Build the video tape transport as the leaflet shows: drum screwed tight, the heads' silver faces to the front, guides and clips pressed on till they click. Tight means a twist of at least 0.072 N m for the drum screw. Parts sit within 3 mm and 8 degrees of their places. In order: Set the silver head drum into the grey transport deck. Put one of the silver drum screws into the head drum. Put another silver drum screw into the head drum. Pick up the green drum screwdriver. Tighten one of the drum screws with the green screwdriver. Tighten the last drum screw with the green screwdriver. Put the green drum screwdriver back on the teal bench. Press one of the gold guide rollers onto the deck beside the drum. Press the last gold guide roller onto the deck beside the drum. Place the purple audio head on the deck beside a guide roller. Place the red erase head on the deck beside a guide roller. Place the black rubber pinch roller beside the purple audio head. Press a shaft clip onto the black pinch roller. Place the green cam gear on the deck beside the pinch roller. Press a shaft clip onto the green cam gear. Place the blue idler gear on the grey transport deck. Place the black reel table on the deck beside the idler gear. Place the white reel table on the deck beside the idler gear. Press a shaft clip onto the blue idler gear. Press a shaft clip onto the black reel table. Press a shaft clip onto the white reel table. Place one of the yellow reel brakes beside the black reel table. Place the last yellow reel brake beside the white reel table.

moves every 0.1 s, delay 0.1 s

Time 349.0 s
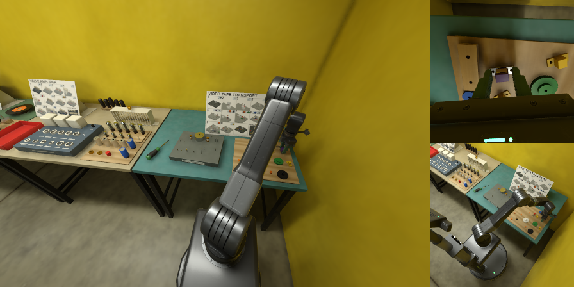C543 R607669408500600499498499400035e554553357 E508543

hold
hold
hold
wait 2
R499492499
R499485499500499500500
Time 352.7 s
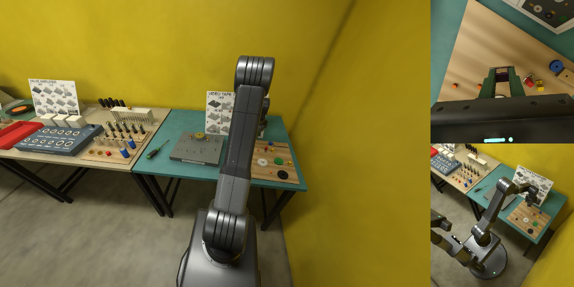C543 R560654420500600500590500544021e526538355 E508543

R483498503500481500500
R483498503500481500500
R483498503500481500500
R483498503500481500500
R483498503500482500500
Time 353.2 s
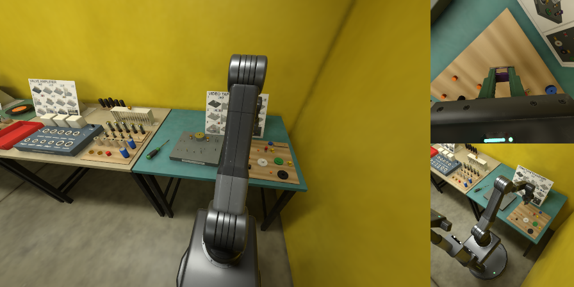C543 R551653422500600500567500574021e521538355 E508543

R484498503500482500500
R484497503500481500500
R483497503501481500500
R483498504501481501500
R484498503500481501500
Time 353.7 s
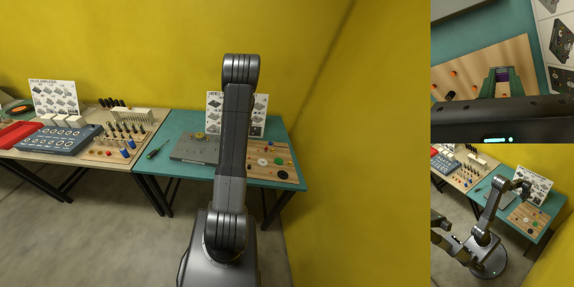C543 R541653424500600500537500593021e516537355 E508543

R484498503500482500500
R483498503500482500500
R483498503500481500500
R483498503500481500500
R484497503500481500500
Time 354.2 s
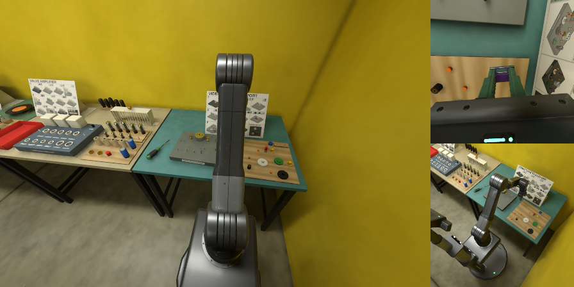C543 R532652426500600500501500600021e512537355 E508543

R484497504501481500500
R483498504501482500500
R483498503500482500500
R483498503500481500500
R484498503500481500500
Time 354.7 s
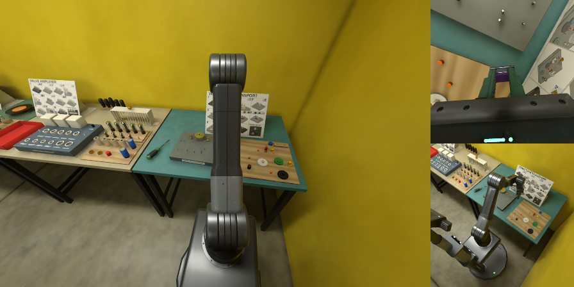C543 R523651429500600500466500594021e508537356 E508543

R484498502500481500500
R484498502500481500500
R484498503500482501500
R484498504500482501500
R484498503500481500500
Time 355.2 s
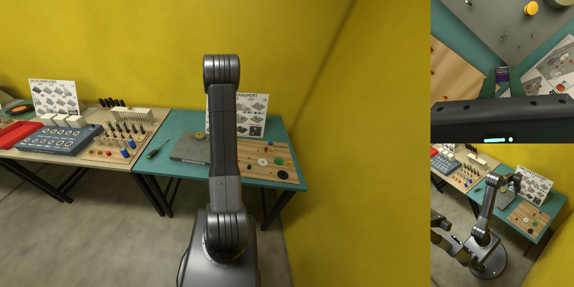C543 R514650431500600500435500576021e503537356 E508543

R483498503500481500500
R483499503500482500500
R484499503500482500500
R484499503501481500500
R484500503501481500500
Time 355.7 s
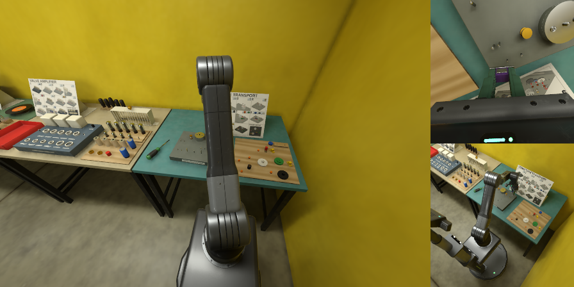C543 R505650433500600500412500548021e499539357 E508543

R485503502500481500500
R487506502500482501500
R492512501500489501500
R497517500500495500500
R500512499
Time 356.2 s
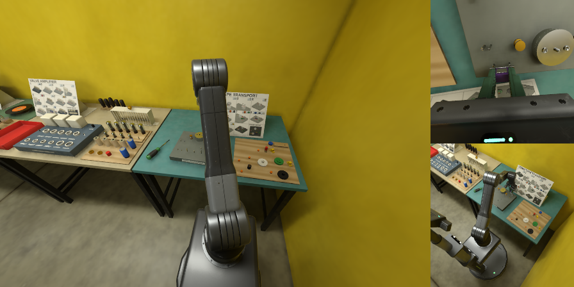C543 R499655435500600500402500521021e495541359 E508543

hold
hold
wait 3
R501500499
R502500499
hold
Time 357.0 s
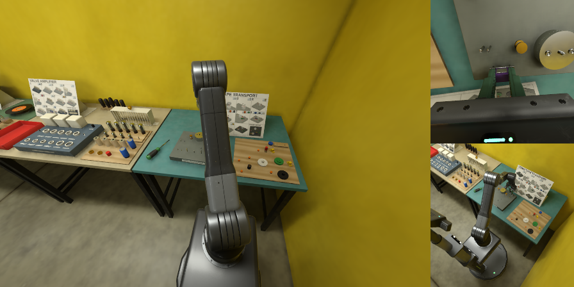C543 R499657435500600500402500520021e495542360 E508543

hold
hold
R500501499
R500504499
R500506499
R500506499
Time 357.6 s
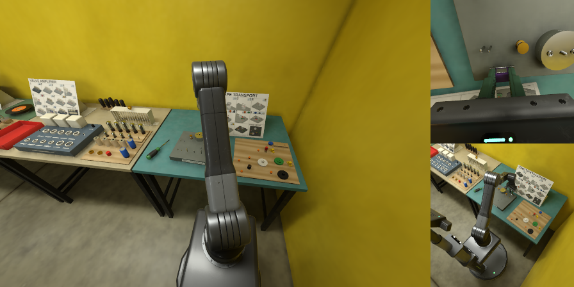C543 R499658435500600500402500520021e495543361 E508543

R500505499
R501505499
R501504499
R500503499
hold
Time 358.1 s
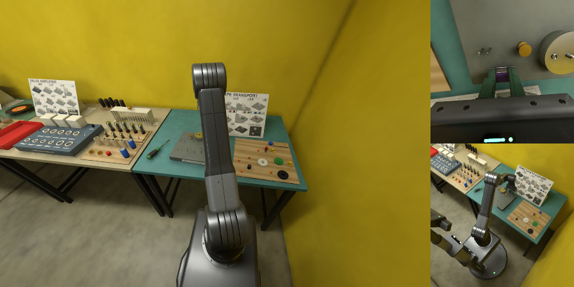C543 R499661435500600500402500520021e495544362 E508543

hold
R500501499500500500514
R500501499500500500510
hold
hold
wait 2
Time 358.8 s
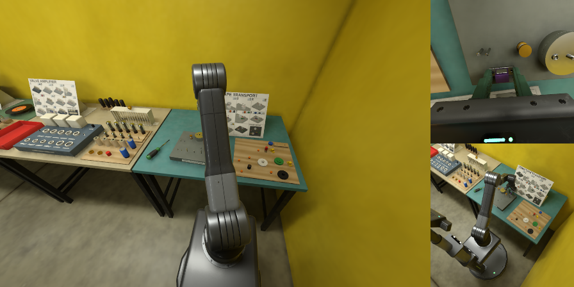C543 R499662435500600500402500520032e495545363 E508543

hold
hold
R501492499
R501485499500501500500
R505477498500504500500
R511474496500507500500
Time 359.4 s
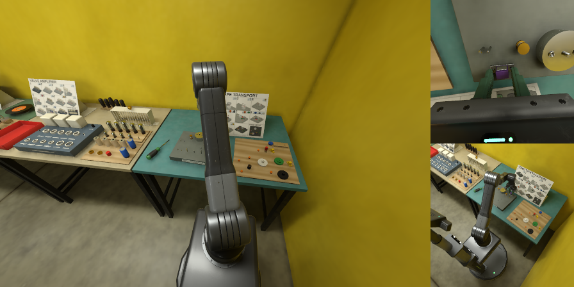C543 R499658434500600500402500521031e495543361 E508543

R521482493500512500500
R529493491500517500497
R533500491500518500507
R533501491500518500500
R532502490500518500500
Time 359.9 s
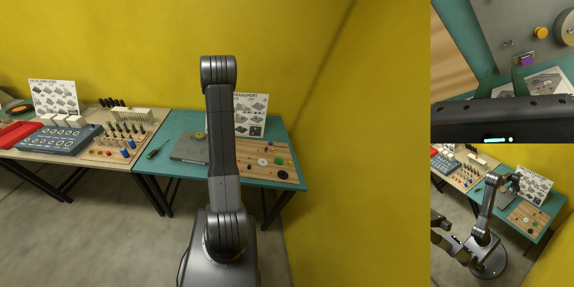C543 R513652431500600500412500547031e501538357 E508543

R532502490500518500500
R533503490500518499500
R533503491500518499500
R532502491500518500500
R532502490500518500500
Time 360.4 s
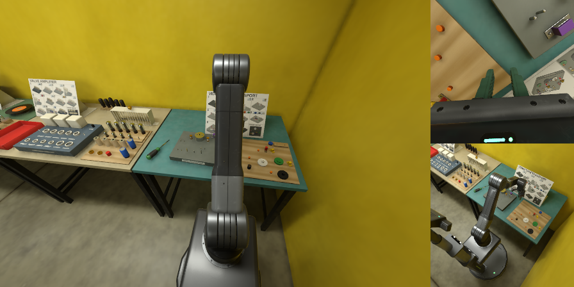C543 R530653426500600500433500575028e510537356 E508543

R532502490500518500500
R532502490500518500500
R532503490500518499500
R532503491500518499500
R531502491500518500500
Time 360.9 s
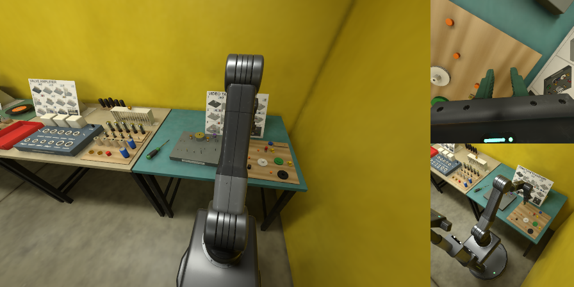C543 R548655421500600500463500593028e519537355 E508543

R531502491500518500500
R532503490500518500500
R532503490500518499500
R532502490500518499500
R531502491500518500500
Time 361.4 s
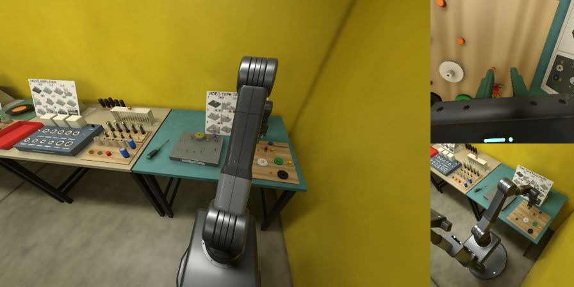C543 R566657416500600500497500600028e528539355 E508543

R531503491500518500500
R530505491500517500500
R523509492500513500500
R515512495500509499500
R507508498500505499500
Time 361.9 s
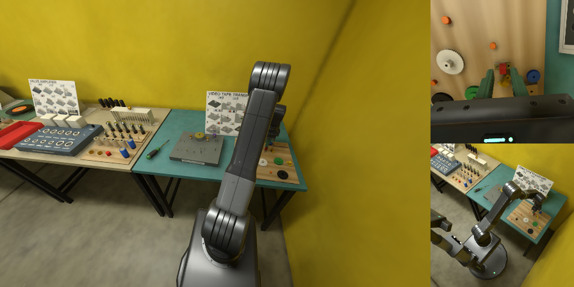C543 R581661412499600500527500596028e537542355 E508543

hold
hold
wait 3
R498499499
hold
hold
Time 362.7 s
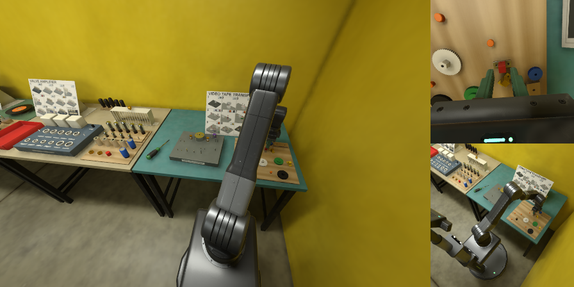C543 R582662412500600500529500596028e539543356 E508543

hold
R499505500500499500500
R499511500500497500500
R499513500
R499511499
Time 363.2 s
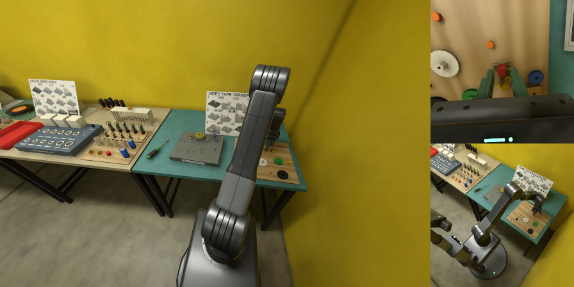C543 R582665412500600500527500596028e539545357 E508543

R499508499
R500505499
R500503499
hold
R499499499
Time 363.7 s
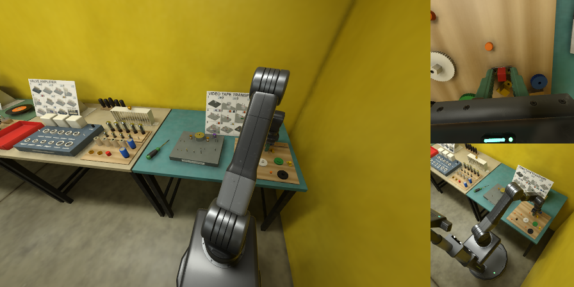C543 R582669412500600500527500596028e540547359 E508543

R499499499500500500472
R499499499
hold
hold
hold
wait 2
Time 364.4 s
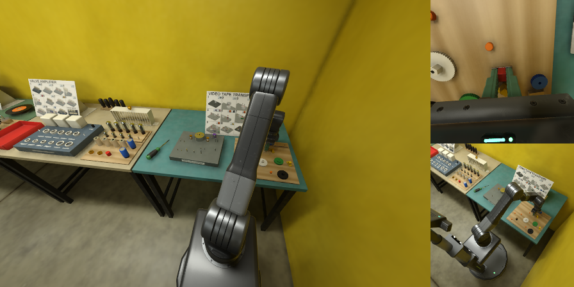C543 R582669412500600500527500596013e540547359 E508543

hold
R499492499
R497484499500501500500
R486475501500506500500
R472470502500512500500
R458476503500515500500
R450486504500516500500
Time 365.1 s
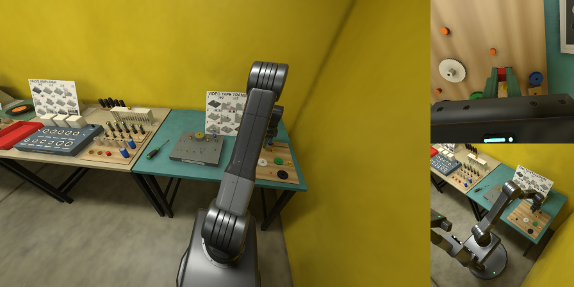C543 R576660412500600500536500593013e535541355 E508543

R446492504500516500500
R445494504500516500500
R445494504500517500500
R446494504500517501500
R446494504500516501500
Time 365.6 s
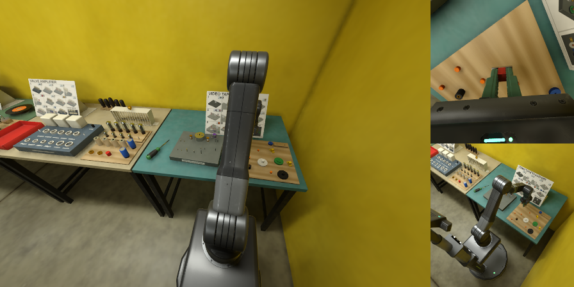C543 R547655415501600500563500578013e519534352 E508543

R446495504500516500500
R446495504500516500500
R446494504500516501500
R446494504500516501500
R446494504501516501500
